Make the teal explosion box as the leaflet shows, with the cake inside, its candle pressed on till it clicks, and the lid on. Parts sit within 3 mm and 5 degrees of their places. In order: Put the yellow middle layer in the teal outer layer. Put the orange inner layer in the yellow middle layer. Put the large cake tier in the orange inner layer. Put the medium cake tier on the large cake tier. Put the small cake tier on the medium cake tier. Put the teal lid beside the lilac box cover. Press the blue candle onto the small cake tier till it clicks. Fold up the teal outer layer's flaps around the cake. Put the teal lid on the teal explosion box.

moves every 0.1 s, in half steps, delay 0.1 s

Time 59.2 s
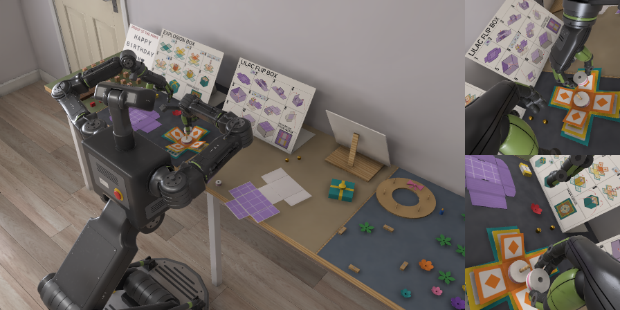C539 R446812678500600500489500599027t515527624i524569626m506568625r490543556l478542551e502759597 L416784696500600500401500486062t515492624i523415626m506415625r490460566l478461560e327766674

R485502518 L429434523
Rt501508498i499495499m500495499 L434438521
L446450518
L462464512
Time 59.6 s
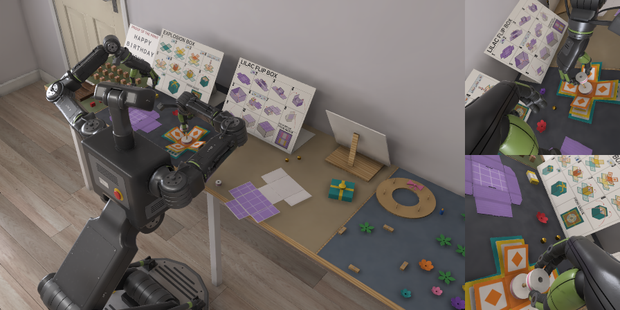C539 R444812681500600500486500599028t515526624i524569626m506568625r490543556l478542551e500760599 L401770702500600500401500486062t515492624i523415626m506415625r490460566l478461560e324765672

R500498498 L481480505
hold
hold
hold
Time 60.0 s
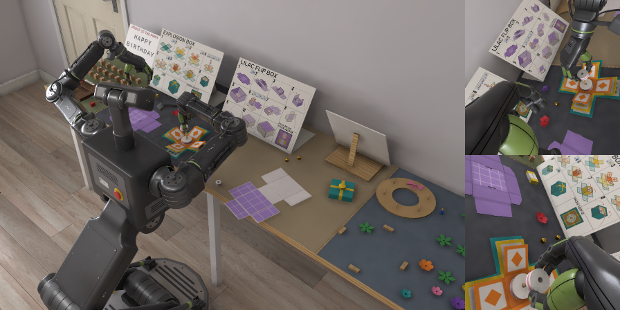C539 R444812681500600500486500599028t515526624i523569626m506568625r490543556l478542551e500760599 L399769703500600500401499486062t515492624i523415626m506415625r490460566l478461560e324765672

hold
hold
hold
R503498496 L503498496
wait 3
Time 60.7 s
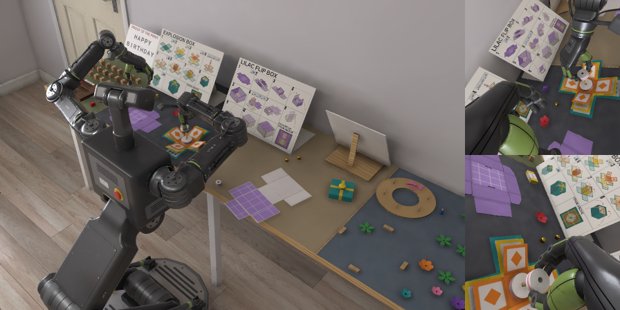C539 R444812681500600500486500599028t515526624i523569626m506568625r490543556l478542551e500760598 L400769702499600500401499486062t515492624i523415626m506415625r490460566l478461560e324765672

R502512502e495520507
R503526509500498500500e494540509
R503524509
R503514505500500500500
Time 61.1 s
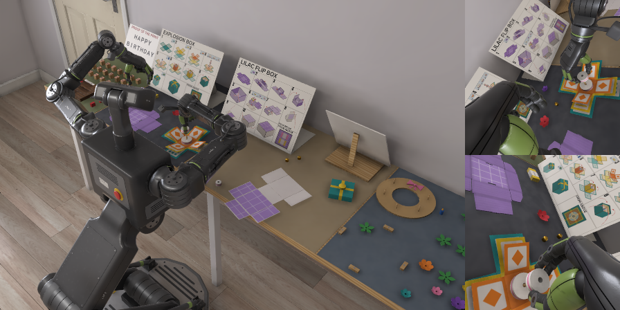C539 R445817683500600500485500599028t515526624i523569626m506568625r490543556l478542551e500765599 L400769703499600500401499486062t515492624i523415626m506415625r490460566l478461560e324765672

R504512501
R504510501
R502508500
R500506500
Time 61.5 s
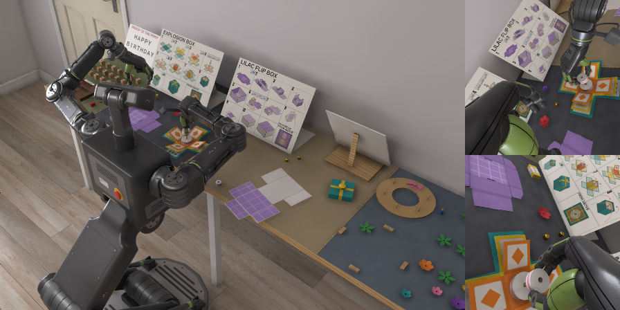C539 R445819683500600500485500599028t515526624i523569626m506568625r490543556l478542551e500767600 L399769702499600500401499486062t515492624i523415626m506415625r490460566l478461560e324765672

R500504498
hold
hold
hold
R501516496t499509498i500495499
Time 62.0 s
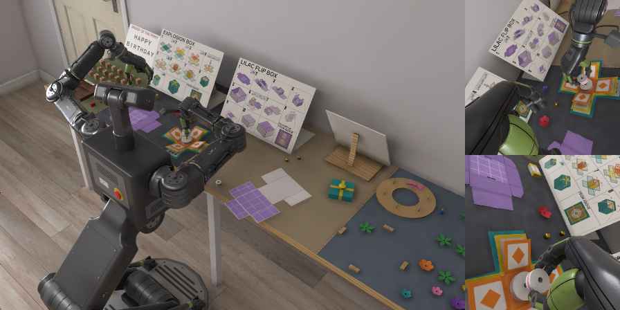C539 R445820684500600500485500599028t515526624i523569626m506568625r490543556l478542551e500767600 L399769702499600500401499486062t515492624i523415626m506415625r490460566l478461560e324765672

R501532496e497532504 Le500500500
R500536498e495540503
R500528498e498532500
R498514498e496520501
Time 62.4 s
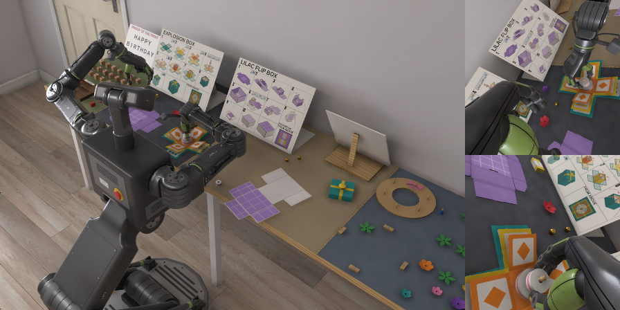C539 R445828683500600500485500599028t514526624i524569626m506568626r490543556l478542551e500774600 L400769703499600500401499486062t515492624i523415626m506415625r490460566l478461560e324765672

hold
hold
R501498496
Rt501507499i499496499m500496498
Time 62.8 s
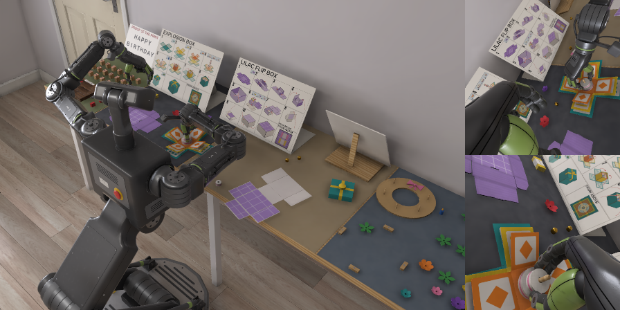C539 R445828683500600500485500599028t514526624i524569626m506568626r490543556l478542551e500775600 L399769702499600500401499486062t515492624i523415626m506415625r490460566l478461560e324765672

Rt500502500i500499500m500499500
Rt500499500i500501500m500501500
Rt500497500i500504500m500504500
Rt500495500i500505500m500505500
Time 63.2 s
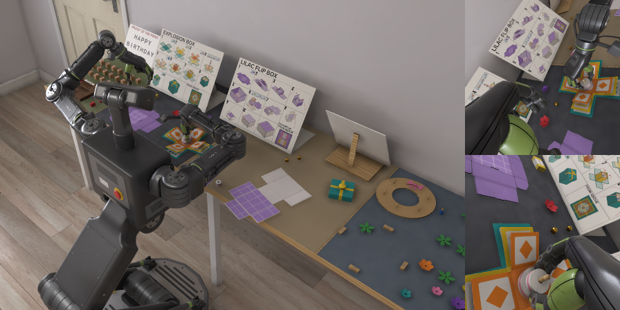C539 R445828683500600500485500599033t514523624i524571626m506571625r490543556l478542551e500775600 L399769702499600500401499486062t515492624i523415626m506415625r490460566l478461560e324765672

Rt500490500i500510500m500511500r500498503l501498503
Rt501492500i500508500m500508500r500497504l501497504
Ri500505500r500498506l500499504
Rl500499502
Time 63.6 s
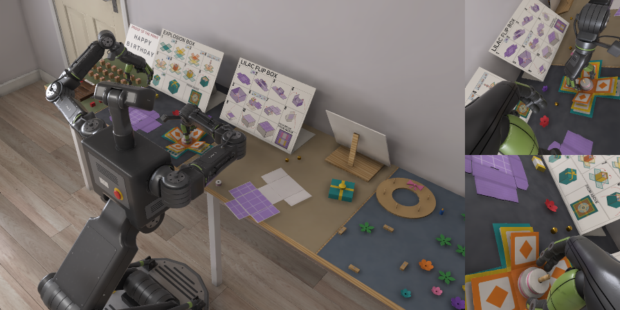C539 R445828683500600500485500599050t515515624i524580626m506580625r490540561l478540555e500775600 L399769702499600500401499486062t515492624i523415626m506415625r490460566l478461560e324765672

Rl500500502
Rr500500502
Rr500500502l501500502
Rr500500502
Rr500500502l501500502
R500494498r500500502
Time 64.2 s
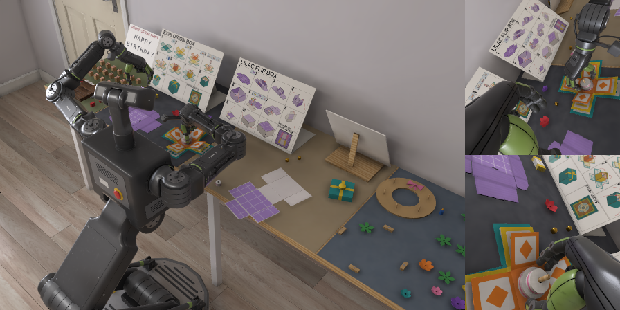C539 R445828683500600500485500599050t515514624i524580626m506580625r490540565l479540558e500775600 L399769702499600500401499486062t515492624i523415626m506415625r490460566l478461560e324765672

R500476498l500500502
R500456498
R500438498
R500430498
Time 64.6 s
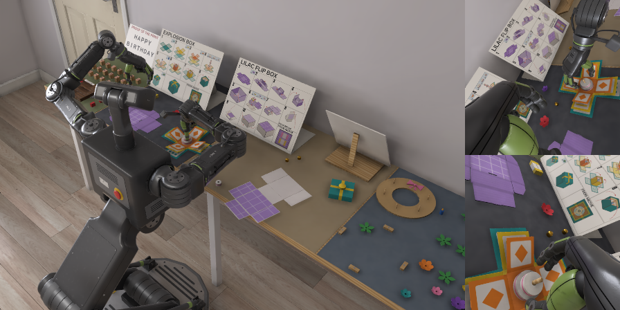C539 R446818683500600500485500599050t515514624i524580626m506580625r490540566l478539559e500771600 L399769702499600500401499486062t515492624i523415626m506415625r490460566l478461560e324765672

R498438498
R498452498
R500472498
hold
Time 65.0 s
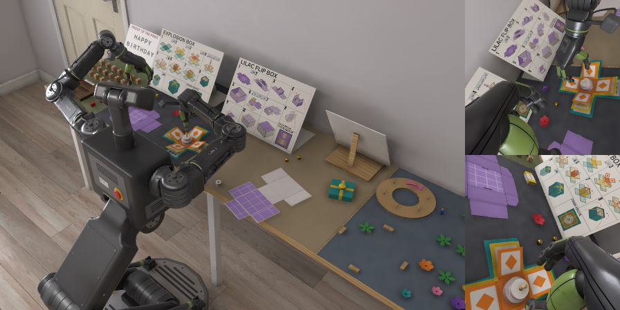C539 R445810683500600500485500599050t515514624i524580626m506580625r490540566l478539560e500766600 L399769702499600500401499486062t515492624i523415626m506415625r490460566l478461560e324765672

hold
B500499500
B500495503
B499486507
B498476513
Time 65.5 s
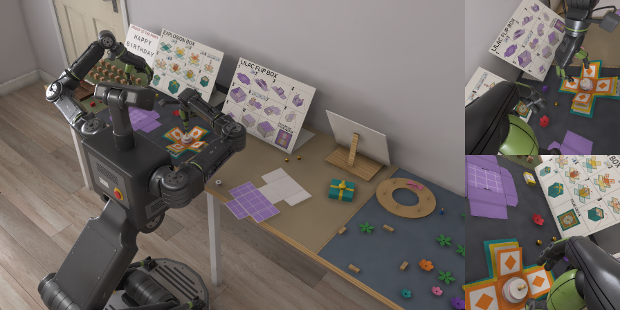C539 R446810683500600499484501599050t515514624i524580626m506580625r490540566l478539560e501766599 L399769701500600499401500485062t515492624i523415626m506415625r490460566l478461560e325765669

B498466518
B498457523
B498450526
B498444529
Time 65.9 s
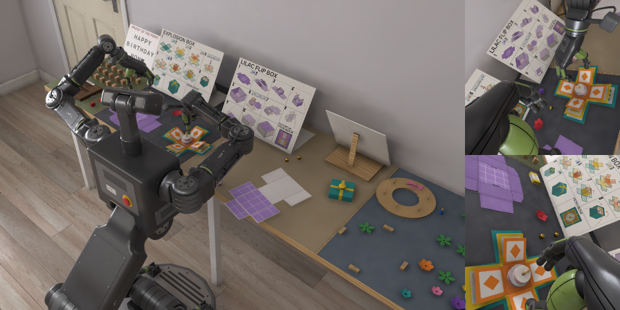C539 R451809671500600500478500598050t515514624i524580626m506580625r490540566l478539560e512766592 L404769687499600500402499479062t515492624i523415626m506415625r490460566l478461560e331764651

R498498498 B498439532
B498436535
B497434536
B497433536
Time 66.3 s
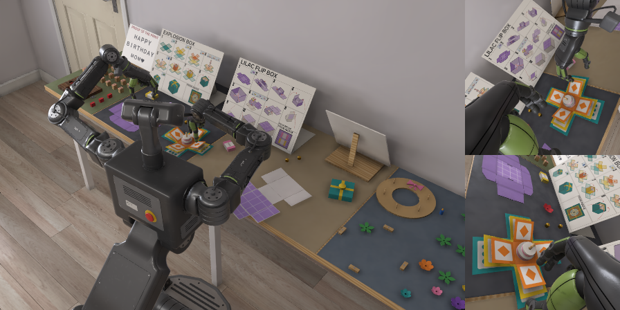C539 R460810656500600500468500595050t515514624i524580626m506580625r490540566l478539560e528766584 L411769667500600500405499469062t515492624i523415626m506415625r490460566l478461560e342765623

B498434535
B498436534
B498441532
B498446529
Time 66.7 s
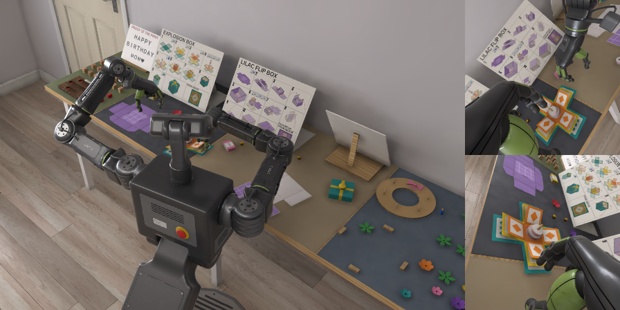C539 R471809642500600500458500591050t515514624i524580626m506580625r490540566l478539560e546766577 L421769647499600500409499459062t515492624i523415626m506415625r490460566l478461560e357765596

B498452525
B498460521
B498469517
B499478512
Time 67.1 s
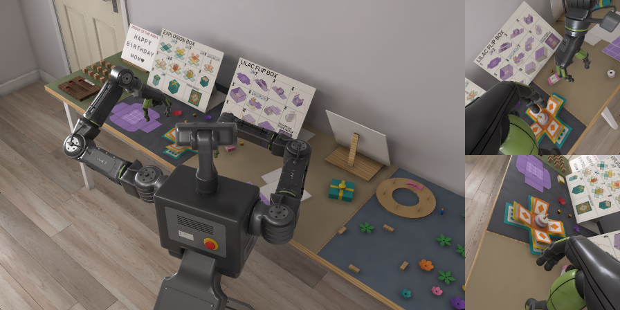C539 R478809634500600500452500588050t515514624i524580626m506580625r490540566l478539560e557766573 L428769636499600500412499453062t515492624i523415626m506415625r490460566l478461560e368765580

B499488507
hold
hold
hold
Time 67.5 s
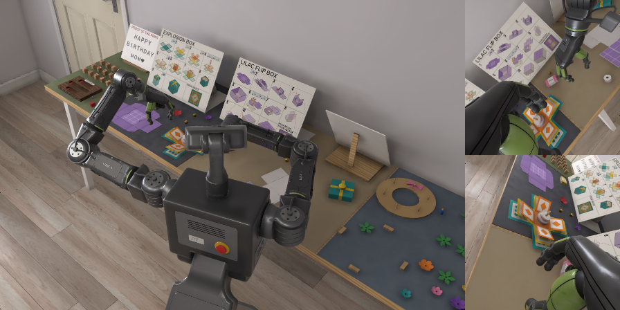C539 R479810632500600500451500587050t515514624i524580626m506580625r490540566l478539560e559766573 L429769633500600500412499452062t515492624i523415626m506415625r490460566l478461560e370765577

hold
hold
hold
hold
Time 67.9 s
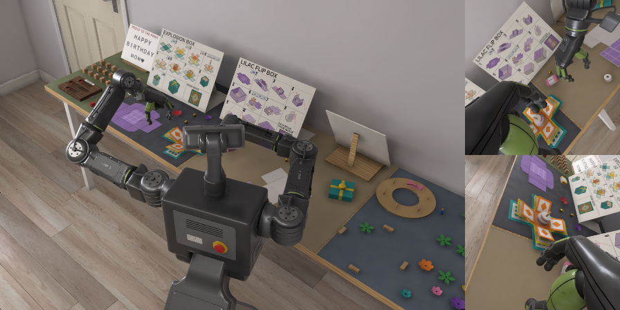C539 R479809632500600500451500587050t515514624i524580626m506580625r490540566l478539560e560766573 L430769633500600500412499452062t515492624i523415626m506415625r490460566l478461560e370765577

hold
R526498492500498500500t500505501i500495500m500495500 L520516491500504500500
R555498485 L543534483500510500500
R581500479500496500500t500505500i500494500m500495500 L563552476500516500500
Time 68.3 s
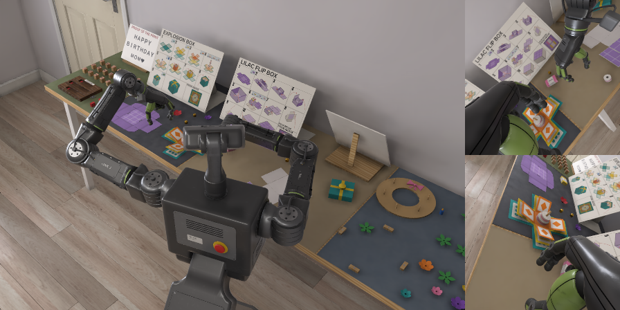C539 R485809630500600500450500587044t515518625i524576626m506576625r490540566l478539560e565767571 L434773632500600500411499455062t515492624i523415626m506415625r490460566l478461560e370765577

R593500475500494500500t500503499i499497499 L574564472500518500500
R600500474500494500500t500508498i499495499m500496499r500500498l501500499e581504461 L578568470502518500500
R600500474500494500500t500501500i499500500m500499500r501500500l501500500e580504454 L578570472502518500500
R602500472500494500500t500499500i500501500r500500501e577508450 L578570472500520498500
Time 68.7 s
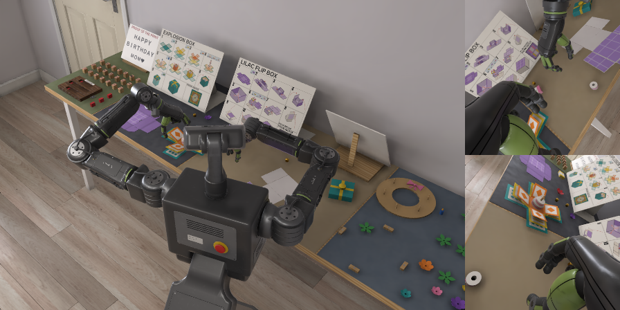C539 R506810625500600501446500584033t515524624i523571625m506572625r490540565l479539559e584768562 L450788626499600500405499468062t515492624i523415626m506415625r490460566l478461560e371767579

R604500473498494500500r500500501e574508443 L578570470500520498500
R604502475498494500500e568508442 L578572470500520500500
R602500474500494500500e561508439 L578570470500518500500e516510525
R602500474500494500500e555510434 L578568472500518498500e533512544
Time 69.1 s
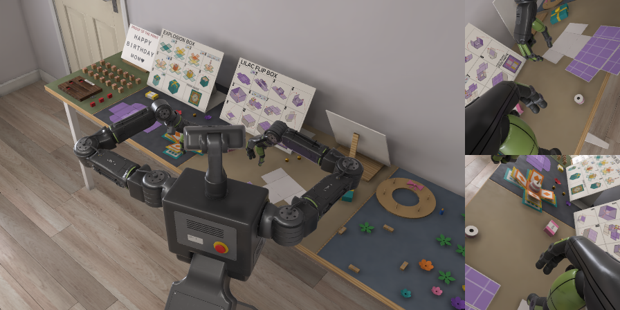C539 R528811620500600500443500582038t515521624i523573625m506573625r490540566l479539559e599770548 L467805619500600500402500482062t515492624i523415626m506415625r490460566l478461560e376769586

R602500472500494500500e549508435 L573562474500518500500
R602500474498494500500 L560552478500514500500e536522538
R604500475498494500500 L543536485502510498500e528518527
R602504472500494500500 L520520489
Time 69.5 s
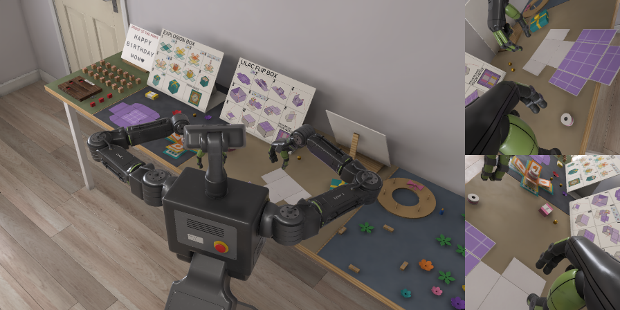C539 R548811615500600500439500579038t515521624i523573625m506573625r490540566l479539559e609773534 L479816615500600500400500493062t515492624i523415626m506415625r490460566l478461560e384772595

R602498472500494498500 L507502495
R602500474500494498500 L500498498
R602502474500494500500
R604500475498494500500e516498454
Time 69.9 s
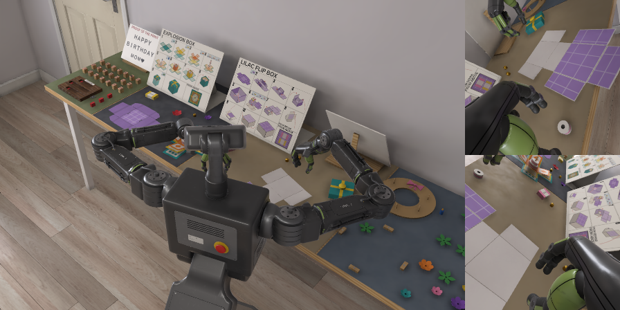C539 R574811609500600501435499576038t515521624i523573625m506573625r490540566l479539559e615775521 L481817614500600500400500494062t515492624i523415626m506415625r490460566l478461560e384773595

R602500474498494500500e512492462
R599500476500494498500
R593500477
R574498480500496500500
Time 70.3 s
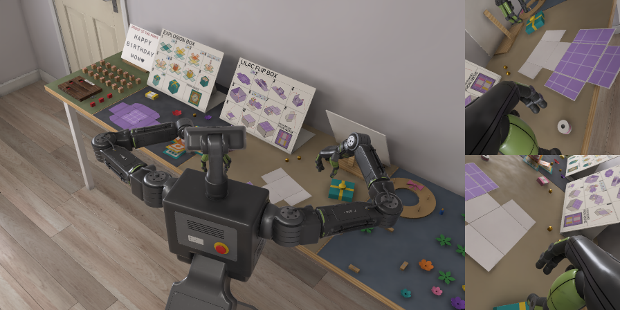C539 R595812604500600500432500574038t515521624i523573625m506573625r490540566l479539559e617774514 L481817614500600500400500494062t515492624i523415626m506415625r490460566l478461560e384773595

R553500484500496500500
R526500492
R507498497
hold
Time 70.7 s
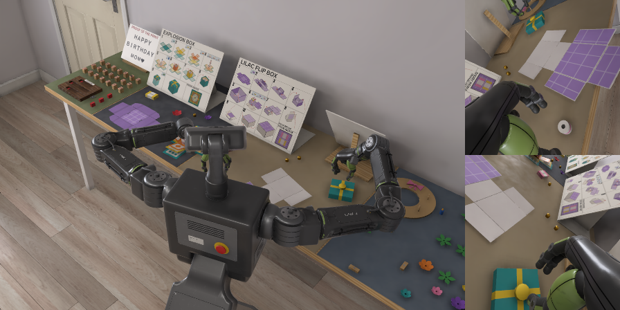C539 R603812602499600500431499572038t515521624i523573625m506573625r490540566l479539559e617775512 L481817614500600500400500494062t515492624i523415626m506415625r490460566l478461560e384773595

hold
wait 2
R496498499 L498498500
R496498501 L496498499
hold
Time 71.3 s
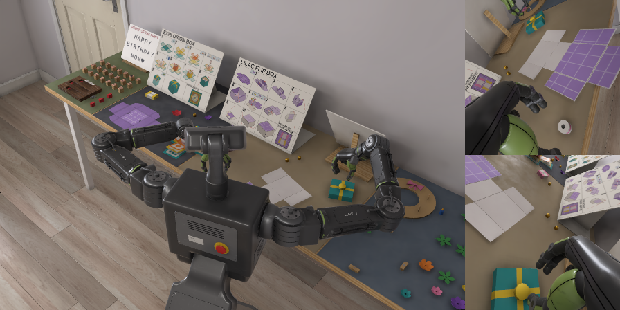C539 R602812602500600500431500572038t515521624i523573625m506573625r490540566l479539559e617775513 L481817614500600500400500494062t515492624i523415626m506415625r490460566l478461560e384773595

hold
hold
R503520494
R505540493
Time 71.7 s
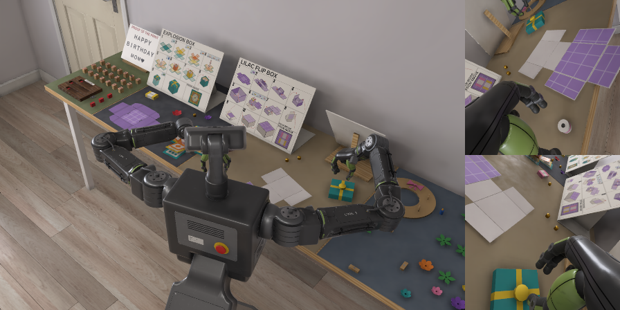C539 R603814602500600500431500572038t515521624i523573625m506573625r490540566l479539559e617775512 L481817614500600500400500494062t515492624i523415626m506415625r490460566l478461560e384773595

R508550491
R505548493498500498500
R503542494
R500530498
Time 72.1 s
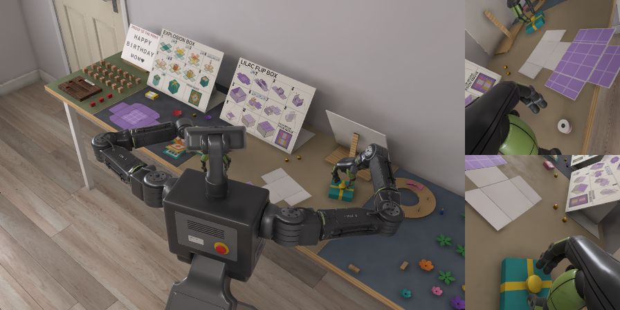C539 R604825601500600499431501572038t515521624i523573625m506573625r490540566l479539559e617779511 L481817614500600500400500494062t515492624i523415626m506415625r490460566l478461560e384773595

R498514498
R498502498
Rm500501500
L500500500
R500502498500500500500t500505500i500495500m500495500
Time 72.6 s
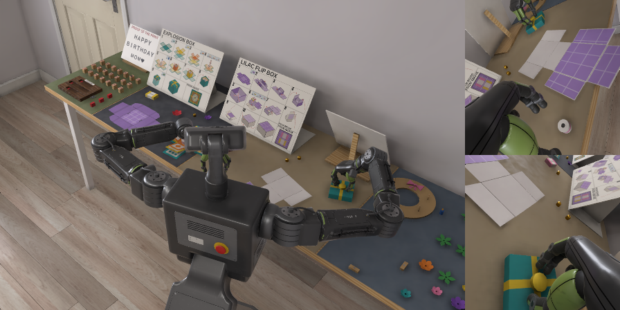C539 R604826601500600500431500572037t515521624i523573625m506573625r490540566l479539559e617780511 L481817614500600500400500494062t515492624i523415626m506415625r490460566l478461560e384773595

Rt500511500i500489500m500489500
Rm500488500
Rt500510500i500490500m500495500
R498502498t500499500i500501500m500499500
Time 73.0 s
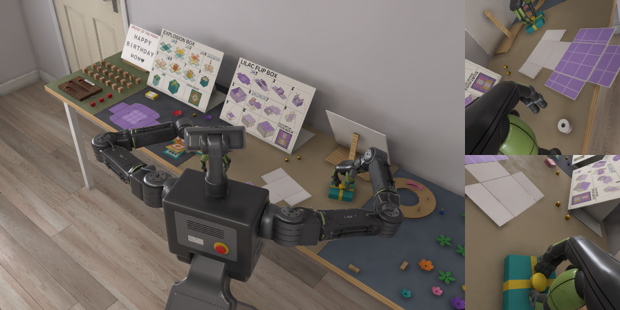C539 R604826601500600500431500572023t515527625i524564625m506565626r490540566l479539559e617780511 L481817615500600500400500494062t515492624i523415626m506415625r490460566l478461560e384773595

Rt500507498i499498499m500495498r500500499l500500499
Rt501515495i499494497m500491496r500500497l500500497
Rt502522493i499490497m499489495
Rr500500497
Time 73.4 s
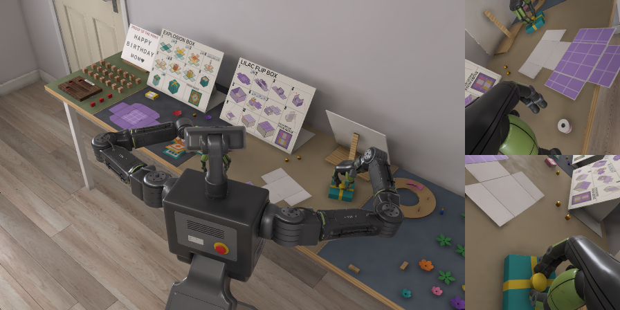C539 R604826601501600500431500572021t515528624i524564625m506564625r490540564l479540557e617780511 L481817615500600500400500494062t515492624i523415626m506415625r490460566l478461560e384773595

Rm499489496r500500497l501500498
Rl501501498
Rr500500497l501501498
Rr500500497l500500498
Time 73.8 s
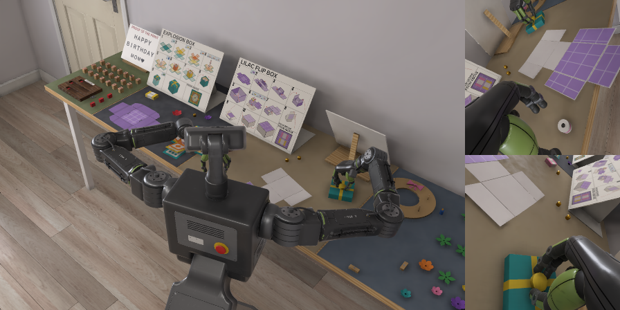C539 R604826601500600500431500572020t515528624i524563625m506564625r490540561l479540555e617780511 L481817615500600500400500494062t515492624i523415626m506415625r490460566l478461560e384773595

R498498498 Lt500493500i500505500m500506500
R498480498r500501497l500500498 Lt500487500i500511500m500512500
R498454498e502478500 Li500511500
R500426498 Lt500497500i500501500m500502500
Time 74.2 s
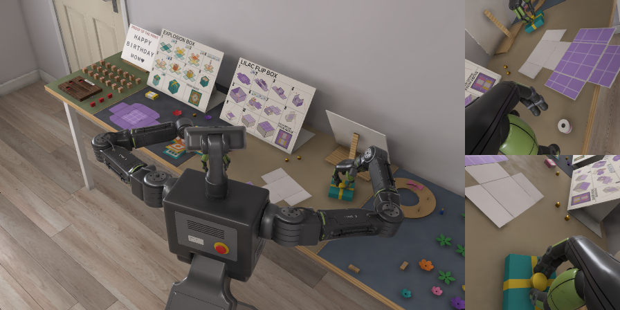C539 R604820601500600500431500572020t515528624i524563625m506564625r490541557l479540552e617778511 L481817615500600500400500494040t515481624i523425626m506426625r490460566l478461560e384773595

R498410498r499501499l500501499 Lt501493499i500503499m500503499r500500498l500499498
R498404500 Lt500501500i500502500m500502500r500500499l501500500
R498406500 Lt500495499i500506499m500505499r500500499l501500499
R498422500r500501499l500501499 Lt500501500i500502500m500501500r500500501l500500501
